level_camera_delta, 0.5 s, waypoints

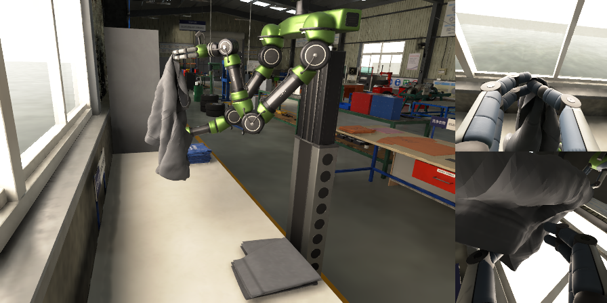R -302 337 1495, -6 -62 -79, 18 -78 60, 40, tips 0 -29 146, 12 28 147, -12 28 147. L -227 -25 1400, -95 17 -27, -27 0 96, 0, tips 0 3 140, 12 -8 145, -12 -6 144. Base. Camera 746, 1 28 96, 100 -3 0

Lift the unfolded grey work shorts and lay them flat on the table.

R503487500500500500496t500502499i500497500m500497500 L500499500500500500500t500482489i500520490m500518490 B500500500
